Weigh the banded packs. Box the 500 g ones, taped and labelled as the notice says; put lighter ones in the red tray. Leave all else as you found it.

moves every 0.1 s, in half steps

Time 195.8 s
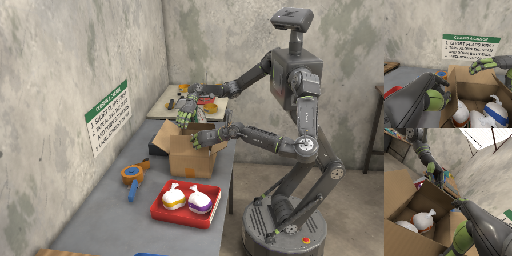C528 R484697624488595470474468409096t516467610i521624613m504624613r488625610l471621589e550679709 L500698588474572564597518518000t517442618i520408628m504453623r487428622l472426609e601676521

R490552473520492493500 L509530539489502492500t500498499i500501500m500502499l500501500
R492554477520492493500t498505503 L509532534490502490500
R493556485520492493500t498504502 L510534530490502490500
R499560484520492493500t498502501m500506498 L511540528490502490500
R501558481519492491500i500503498m500508497 L508540523492502491500
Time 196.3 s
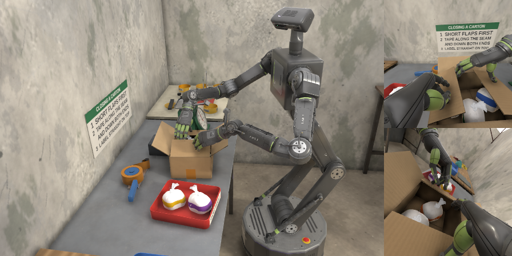C528 R482710622496599488478487403096t512470611i521620615m503617616r488624610l471621589e545673697 L502706596481581556598513515000t518440617i520409628m504454621r487428622l472427609e597681527

R504544481515494493500t502500501i500505497m501511497 L505532514494500491500
R506526482510494497500t503498500i500507496m501514496r500501499 L504522508498500493500r500501500
R507514483504496498500t503497498i501509495m502517494
Rt503496498i501511494m502520493
Rt504496497i501512493m502521491r500504497
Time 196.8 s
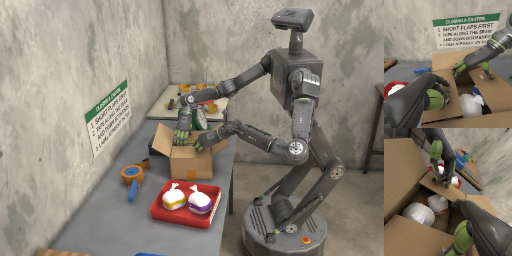C528 R481715622499600497479496402096t512471612i520617616m503614618r487622611l471621589e543671693 L502709597483583553598511515000t518440617i520409628m504454622r487427621l472427609e595683529

Rt504494497i501513492m503523490r500505497
Rt504493496i501513491m503523488
Rt505492495i501514491m503524487
Rt504491494i501514491m503524486r500504497
Rt502491494i501514491m503524485 Lr500501501
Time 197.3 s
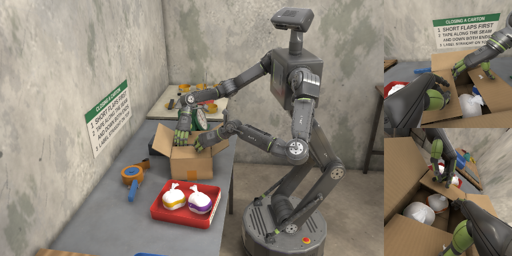C528 R481715622499600497479497402096t514468611i521622613m504620616r488626609l471621589e543671693 L502709597483583553598511515000t518440617i520409628m504454622r487428621l472427609e595683529

Rt503497498i500508495m501515492r499500500
Rt501502500i500501500m500505497r500498502
Rt501509505i500496502m500500499
Rt501514508i500493503m500499499
Rm501501500
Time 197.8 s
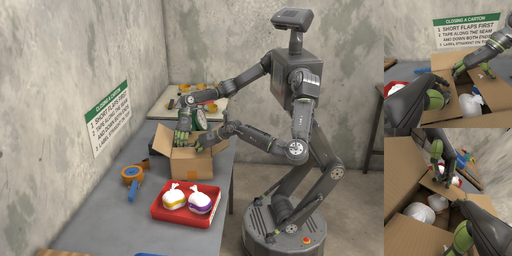C528 R481716621499600498480498402096t514466608i521618615m503617616r487623611l471621589e543671692 L502709597483583553598511515000t518440617i520409628m504454622r487429621l472427609e595683529

hold
Rt502511507
Rt502509506i500501500
Rt502507505m501505498
Rt501506504i500502499
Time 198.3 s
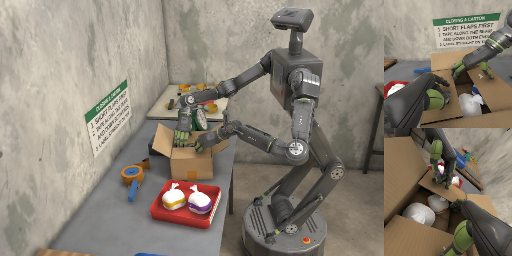C528 R481715620499600498480498402096t514470612i521616616m503615617r487622611l471621589e543671692 L502709597483583553598510514000t518440617i520409628m504454622r488428621l472427609e595683529

Rt501505503i500503499m501506498
Rt501504502i500504498 L503506500
Rt501501501i500505498m501507498
Rt501500500i500505497m501507497
Rt501499500i500506497m501508497
Rt501499499
Rt501498499
hold
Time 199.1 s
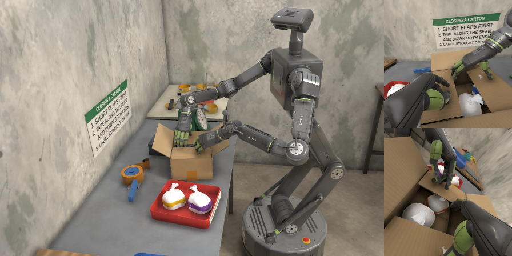C528 R481715620499600499479498402096t514472614i521616616m503615617r487622612l471621589e543670692 L502709597483583553598511514000t518440617i520409628m504454622r488428621l472427609e596683529

Ri500507497
Rt501498499i500507496m501509497
hold
hold
hold
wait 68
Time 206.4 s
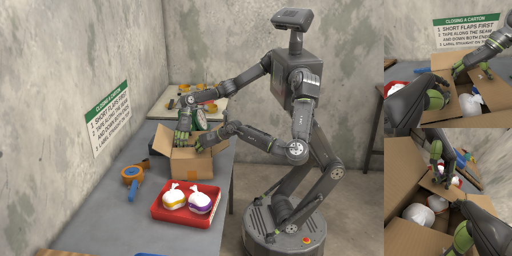C528 R481715620499600498479498402096t514472614i521616616m503615617r487622612l471621589e543671692 L502709597483583553598511514000t518440617i520409628m504454622r488428621l472427609e596683529

R506498499486498502500
R504488505480498503500
R502484511479498505500
R498482513479498505500
R496486505482494501500
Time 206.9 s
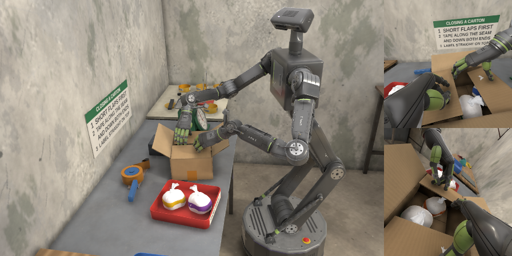C528 R481713621497599489480488403096t515472614i521619615m504621615r488625610l471621589e544673696 L502708597482583553598512514000t518440617i520409628m504454622r489429621l472427609e596683529

R493490492484486501500
R493500480492482501500t498498498i500502499
R494502471496480502500
R497508470500482500500t497500500
R498510476506486499500e485458449
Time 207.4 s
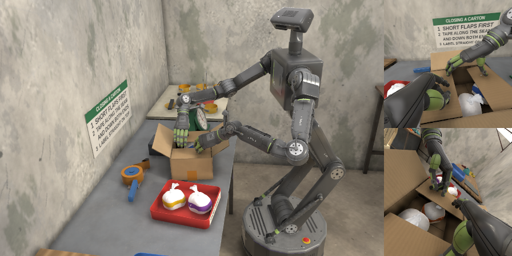C528 R479712615499599484494484401096t516467610i521623612m504624614r488625610l471621589e541667686 L502710597484583553598510514000t518440617i520409628m504454622r488428621l472427609e596683529

R499512484510492500500e488460459
R499510492512498501500t498502501e492470467
R501508496510500500500t498502501e497478473
R501504498507500500500e497484480
R503504500
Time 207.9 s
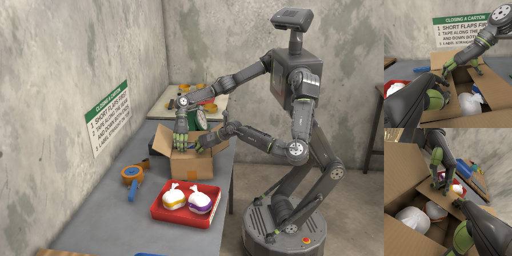C528 R479715612500600495498495400096t514469611i521623612m504624613r488625610l471621589e539660678 L503710597484583554599509514000t518440617i520409628m504454622r487429622l472427609e596683529

hold
Rt499502501
hold
Rm500501500
Rt500503502
hold
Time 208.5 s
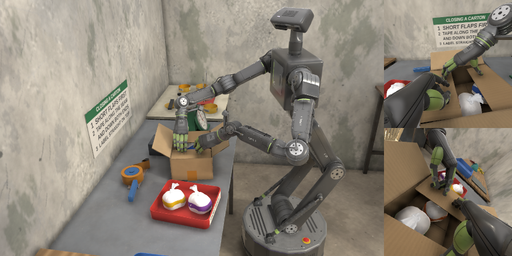C528 R479715612500600495498495400096t514469611i521623612m504624613r488625610l471621589e539659678 L503710597484583554599509514000t518440617i520409628m504454622r487429622l472427609e596683529

hold
hold
hold
Rt500503502
hold
hold
Rm499500500
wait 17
Rm500500501
hold
Rt500502501
hold
hold
hold
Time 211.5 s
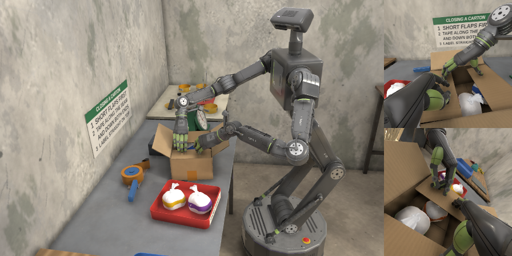C528 R479715612500600495498495400096t515469611i521623612m504624614r488625610l471621589e539659678 L503710597484583554599509514000t518440617i520409628m504454622r487429622l472427609e596683529

hold
hold
Rm499500500
Rt500501501
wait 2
Rm500501500 L507468498t499503501m500496501
Rm500501499 L515440486502500501500t497528508i501501498m500484503r500505500l500505500
L524434453507498508500i501502498m500485503
L533446425515494513500i500502498r500505500l500505500e569432434
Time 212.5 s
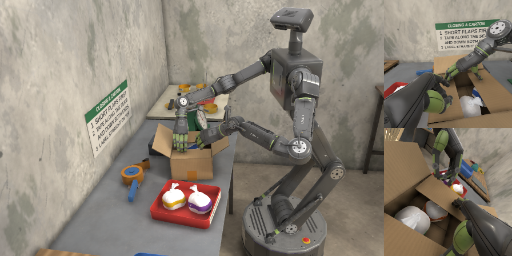C528 R478715612500600495498495400096t515469612i521623612m504625613r488625610l471621589e539659678 L505701592482581555598511515018t515459623i521411626m504442625r487432622l472430609e599678523

L543460408521492515500i500507499r500505500l500505500
L549474407521494515500i500510500r500505500l500505500
Rm500500501 L546488427517496515500i500511500r500503500e573404455
L541498448513496512500i500512500
L538502459513496510500i500512500
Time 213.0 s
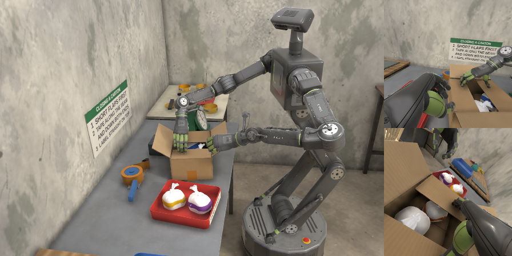C528 R479715612500600495498495400096t515469612i521623612m504625613r488625610l471621589e539659678 L516695570468568566595521524022t514468625i521424626m504439626r487438622l472436609e620654509

Rm500499501 L548516466514496511500i500513500
L567538473518496513500t501497499i500501500m500501500
L582560486519494514500t501500500i500502500m500500499
L584572510517492515500i500505500
L577572537515494513500t500501500m500499500
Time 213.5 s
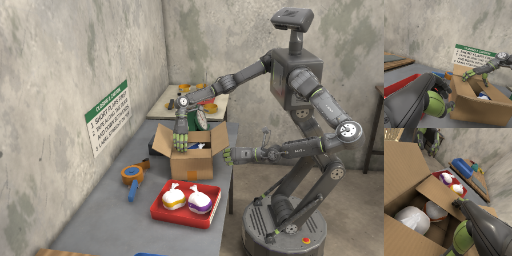C528 R479715612500600495498495400096t515469612i521623612m504625613r488625610l471621589e539659678 L531704564458554573591527532016t515467624i521432626m504439625r487438622l472436609e641659515

R502502504m500499501 L563562559514496511500
L545548573510498507500
Rm500498501 L521530575505498504500
L500514567
L482500551
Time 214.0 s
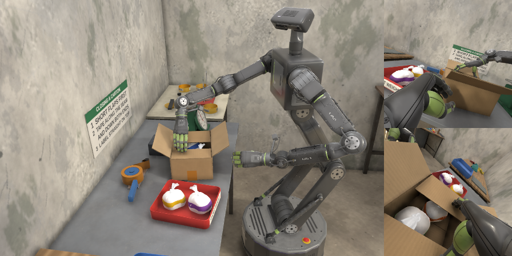C528 R479715612500600495498495400096t515469612i521623612m504625613r488625610l471621589e539659678 L542716583451544576587531538014t515467624i521439626m504438625r487438622l472436609e651677531

Rt501501500 L475488534
L475470517
Rm500497501 L475454507497502498500
L473446503495502494500
Rt500499500 L472446501492502491500
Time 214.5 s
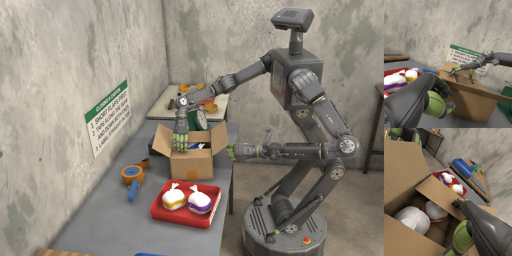C528 R479715612500600495498495400096t515469611i521623612m504625613r488625610l471621589e539659677 L535708587453546575588530537014t515467624i521439626m504438625r487438622l472436609e647681533

L468448503490500493500
Rt500499499 L462450504490500493500
L456456502492502491500i500499500
Rm501498501 L450462503492502491500
L448470504490502493500
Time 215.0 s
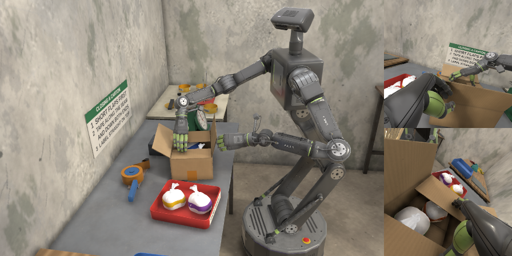C528 R479715612500600495498495400096t515468610i521623612m504624613r488625610l471621589e539659678 L524697587458556572591525533013t515467624i521439626m504440625r487438622l472436609e635685530

L445478504489502492500
Rt499499500 L442486504490502490500
L440496503488502489500
L442504502487502490500m500497501
Rt499499499 L444512501488502489500
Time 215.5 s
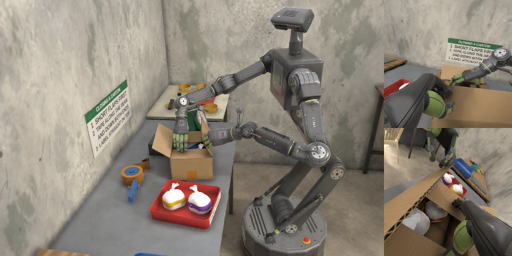C528 R479715612500600495498495400096t515467610i521623612m504624613r488625610l471621589e539659678 L508696588465566567594520529014t515467624i521439626m504439625r488441621l472436609e614686528

L448522504487502488500
R504494505 L452528504487502488500r500496501
R502474504 L460536503488502489500r500493502
R502454504t500499499e489484524 L468540503490502490500m500501500r499491503
R502442504m500499500e486474529 L479536502492500491500m500501500r499490503
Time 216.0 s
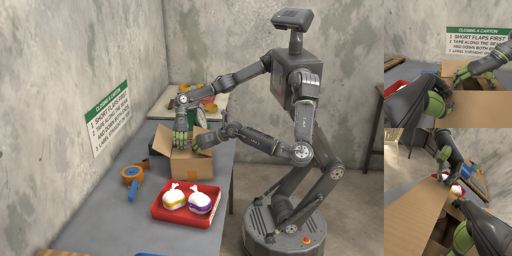C528 R479710612500600495498495400096t514466609i521623612m505623614r488625610l471621589e538658681 L497704588474576559596512525014t515467624i521439626m504438626r488444619l472436609e599686531

R503440502t501501501m499501499e488470523 L488528503494500495500r499490504
R503442500t501502502m499502499e489466514 Lr499490504
R502446501e490468510 Lr499491503
R502454501t500502502m500501500e492474507
R503466502 Lr499494502
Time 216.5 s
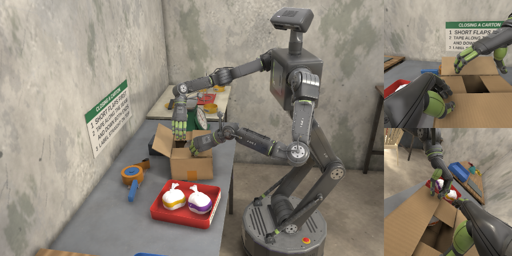C528 R479696612500600495498495400096t515468611i521623612m504624613r488625610l471621589e535650686 L495707588476579557596511525014t515467624i521439626m504439625r488436622l472436609e597687533

L503504502
Lr499496502
R502498501 Lr499497501
Lr499498501
R501494506498504499500t501506504i500492507m500491507r500490507l501491508 Lr499499501
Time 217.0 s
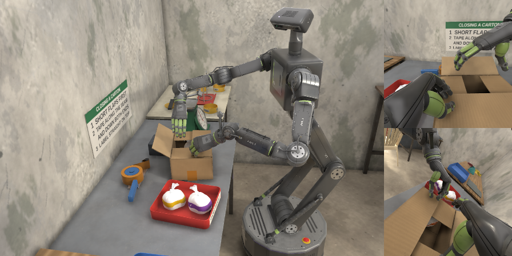C528 R479694612500600495498495400096t515469612i521623612m504625613r488625610l471621589e535649686 L495707588476579557596511525014t515467624i521439626m504439625r487435623l472436609e597687533

R497486515497510498500t501512507i500489508m500488508r500487509l501489510 Lr499499500
R489480522494518495500i500487509m500488509r500487508l501489509 Lr499500500
R479478522492526494500t500508504i500486507m500488506r500487506l501490508
R473482517490530493500t500504502i500487505m500488504r500488504l500491506 Lr500501500
R471486516489534492500t500503502i500487503m500487502r500490502l500491506
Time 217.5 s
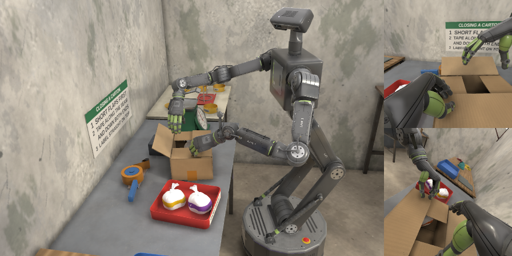C528 R474690616504599489479490403096t515482620i521605624m504606624r488605621l472604602e534649691 L494707588476579557596512525014t515467624i521439626m504439625r487436622l472436609e597687533

R472492514489534492500t500505503m500490501r500494501l500493504 Lr500502500
R473492513489534492500t500506503i500493500r500495500l501494503
R476492512488534489500t500511503m500495500r500495500l500498501 L506504502500500497500r500502499
R476494512490534490500t500511502i500498500m500497500l500498501 Lr500502499
R477494511489534492500t500509501r500497500 Lr500502499
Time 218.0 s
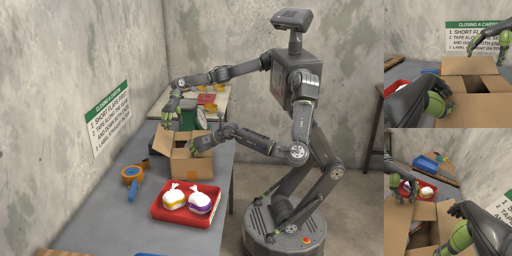C528 R466688618508597477448485416086t515494624i521594625m504595625r488596622l472597606e534651695 L494707588476579557596511525014t515467624i521439626m504439625r487437622l472436609e597687532

R479494512489534492500t500505501i500498501m500499500r500499500 Lr500502499
R478494513489534492500t500503500i501500500
R479494512489534492500
R479496512489534492500i500501500e500496510
R478498513490534490500 Lr500501500
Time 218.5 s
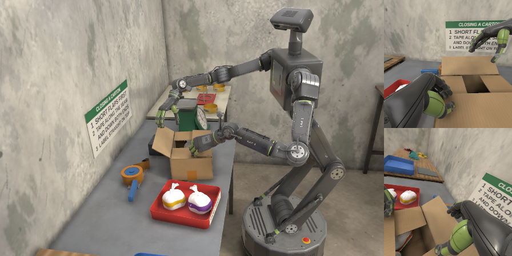C528 R460688620507593465423483439080t515499624i521594625m504594625r488595622l472596607e535652699 L495707588476579557596511525014t515467624i521439626m504439625r487438621l472436609e597687532

R479498512490534490500 Lr500501501
R477502511489534492500
R477502511489534492500
R476504512490534490500
R476506512490534490500
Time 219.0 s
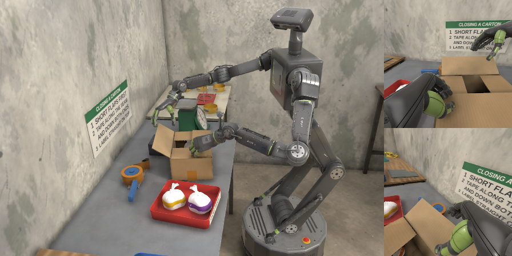C528 R452689623503589455406487468080t515499624i521594625m504594625r488595622l472596607e535652700 L495707588476579557596511525014t515467624i521439626m504439625r487439622l472436609e597687532

R477510508489534492500 L505504504
R480514507489532492500
R482518507489532492500
R486524505493528492500
R494540498496518495500
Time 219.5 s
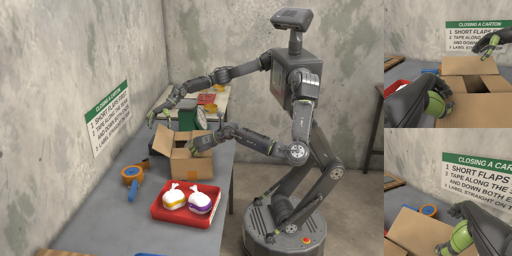C528 R446693624496585447400493498080t515499624i521594625m504594625r488595622l472596607e535653696 L494707588476579557596511525014t515467624i521439626m504439625r487439622l472436609e597687532

R506548492497510498500
R519546494e506520499 Lr500499500
R532530494
R541504498
R551486498 Lr500499500
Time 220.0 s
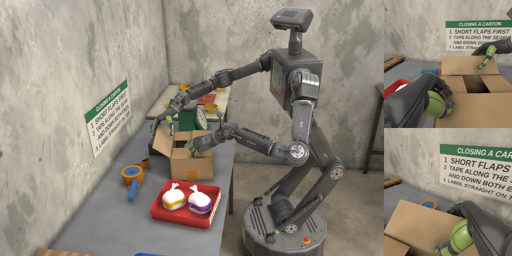C528 R450701622493584446400493502080t515499624i521594625m504594625r488595622l473599605e537657698 L494707588476579557596511525014t515467624i521439626m504439625r488439621l472436609e597687532

R558478496
R559474494
R559476494l499495503 Lr500498501
R562482494l499494503
R564486495l498494503e509506532
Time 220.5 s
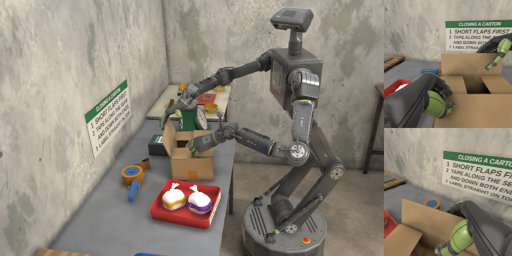C528 R464693622493585447400493502080t515499624i521594625m504594625r488595622l473598606e539658709 L495707588476579557596511525014t515467624i521439626m504439625r488438621l472436609e597687532

R564492495l498494502e510508530 Lr499498501
R564498498497500498500l499495502e513514527
R563504499e513518522
R558514498e516522519
R553526499l500499500e517526515
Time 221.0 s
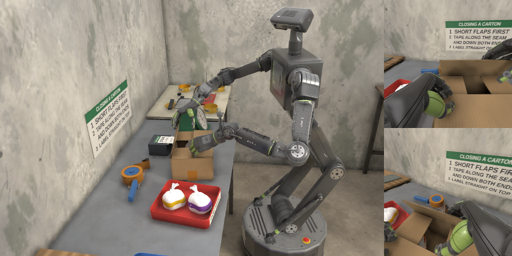C528 R479694621494584446400494502080t515499624i521594625m504594625r488595622l472593608e542662716 L495707588477579557596511525014t515467624i521439626m504439625r488438621l472436609e597687532

R548536498e518528513
R540544500l501500500e517530507
R532552501r499498500l500501500e518530503
R522556501e517528500
R513550502r498496501l499500500e513522500
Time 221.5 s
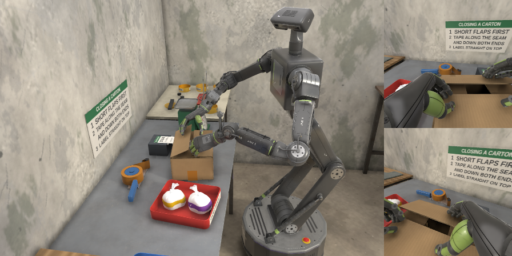C528 R488704621493584446400492502080t515499624i521594625m504594625r489597621l472594607e546669718 L495707588476579557596511525014t515467624i521439626m504439625r487438621l472436609e597687533

R506538502r497496501l500501500 Lr499498501
R503522502r497496501
R502502504r497495501 L502490497
R503478510 L503464490
R501454516r497494502 L503438480r500499501e491468471
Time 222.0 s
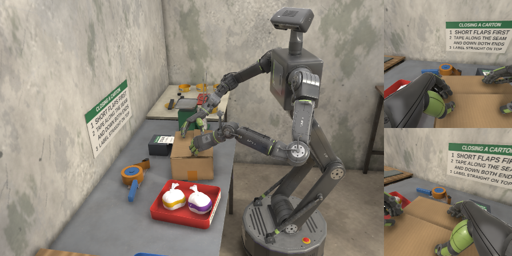C528 R489706621493584446400493502080t516499624i521594625m504594625r488596621l473594607e547670719 L495704587477579557596510525014t515467624i521439626m504439625r487437622l472436609e597686531

R500438520t499500500r497495501 L503424475
R502432521r498496501 L503422475
R501428518 L504424478r501501499
R501430518r500499500e488462516 L503432480
R501438516r501502499e489464514 L502444484
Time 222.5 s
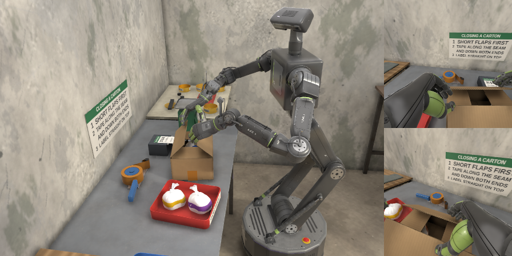C528 R489689626494584446400494502080t515499624i521594625m504594625r486591622l473594608e544661724 L495685580477579557596510525014t515467624i521439626m504439625r488437622l472436609e594676524

R500446513r502503499l500502499e491470508 L501460488
R500456513 L501480496
R502468511
R502484507
L503498502
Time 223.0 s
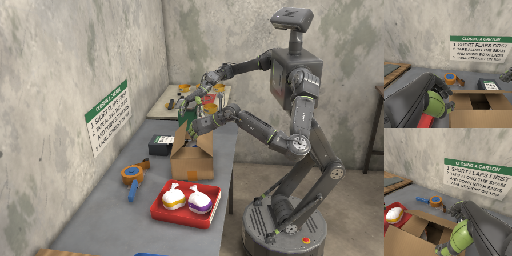C528 R489679629494584446400494502080t515499624i521594625m504594625r487594621l473593608e543656726 L495680578477579557596510525014t515467624i521439626m504439625r488438622l472436609e593673523

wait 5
R502498504
hold
hold
hold
Lt500501500i500499500
Lt500508502i500490502m500495501r500499500
Lt499523503i500474503m500486503r499489502l499494501
Lt500534501i500467501m500471503r499476503l499484501
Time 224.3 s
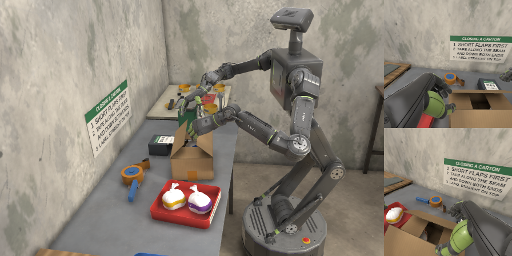C528 R489679629494584446400494502080t515499624i521594625m504594625r487594621l473593608e543656726 L495680578477579557596510525031t515476626i521427628m504433627r488435622l472435609e593673523

Lt500535497i500472498m500462499r500462501l499474499
Lt501524495i500480495m500471497r501474499l500468493
Li500489497m500484497r501484498l501481495
Lm500494498r500491497l502489495
Lt500502500l501495498
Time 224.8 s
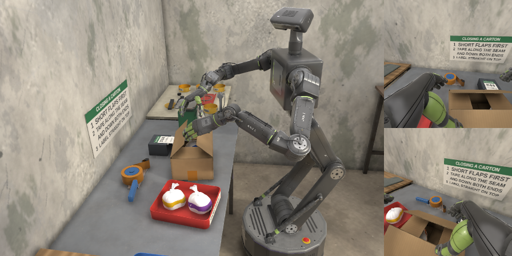C528 R489679629494584446400494502080t515499624i521594625m504594625r487594621l473593608e543656726 L495680578477579557596510525096t515511623i521394624m504395626r488398623l472401605e593673523

Ll500495498
Lr500498500l500498499
Ll500499499
R503492512 L501496496t500486501i500509501m500510500r500511500l500506503
R505480536 L499496482t500484501i500512501m500513500r500512500l500511505
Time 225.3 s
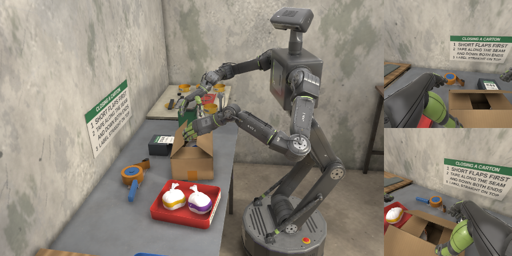C528 R489679629494584446400494502080t515499624i521594625m504594625r487594621l473593608e543656727 L495680578477579557596510525096t515512623i521395624m504394625r488393622l473399604e593673522

R506462559497506500500 L497494470t500486500i500514500m500513500r500511500l500511505
R508440566495518504500 L498494466502498501500t499488500i500511500m500513500r500512500l500510502
R510428564494526505500e514472538 L497494460t499493500i500511500m500512500r500512500l500505501
R507432558492532507500e510472530 L497496453503496500500t500494500i500506500m500505500r500505500l500503500
R500444554492536507500 L495496446504492498500t500499500i500501500r500504500
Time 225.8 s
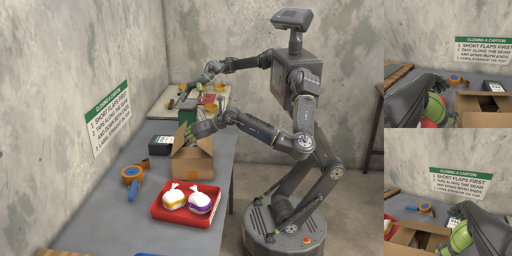C528 R490664645481581445402491520080t515499624i521594625m504594625r487594621l473593608e548650738 L493680567476578558596510527059t515490624i521416625m504416625r488415622l473414609e596670519

R496454552492536507500 L493498445505492496500t501492500i500502500m500501500
R494460552492534507500 L495496446505492496500t500498500m500501500r500503500
R494470558494534508500 L495496446505490496500t500491500i500507500m500504500
R492478564494536508500 L495494446506490499500t500503500i500501500m500502500
R490488570492536507500 L495494446506490499500i500499500m500501500
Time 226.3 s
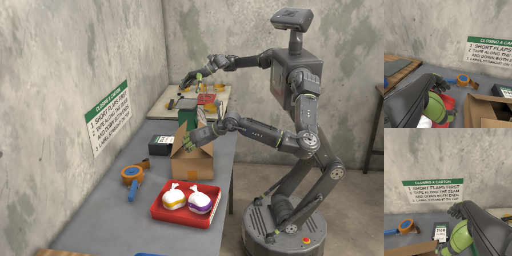C528 R487655661458575450415487551080t515499624i521594625m504594625r487594621l473593608e550648742 L491679552473576560593505535050t515484624i521421625m504418625r488417622l473415609e599667517

R487496578492536507500e521500525 L495496446504490498500t500505500
R487504588492536507500e528502533 L496498448505492496500
R489510596492534507500e535506536 L495498449505492496500
R490514602494534508500e540504540 L496496452504494498500
R498514603495528506500 L497494458503494500500
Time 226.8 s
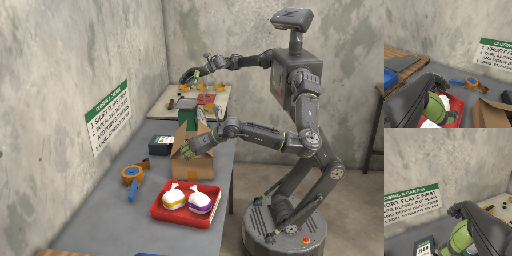C528 R482656685438569462438487577080t515499624i521594625m504594625r487594621l473593608e559649751 L489679538471573561591501542056t515489624i521418625m504418625r488417622l473415609e599665515

R518512600498518503500 L497496460
R541504590499508502500 L496496462501496498500
R558498570 L498494466
R560498554 L500496470
R549496548 L500494470
